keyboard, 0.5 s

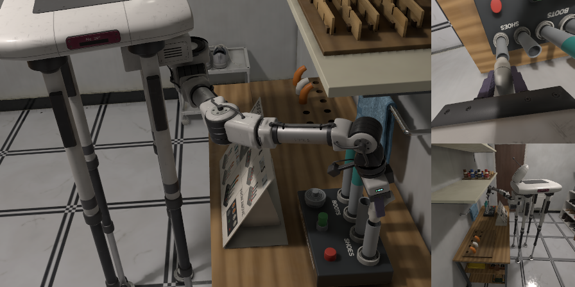R 341 846 883, 24 97 1, -3 0 100, 33. Base. Camera 1091, -4 58 81, 100 7 0

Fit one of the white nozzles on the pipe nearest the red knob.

> d1 f9 x10
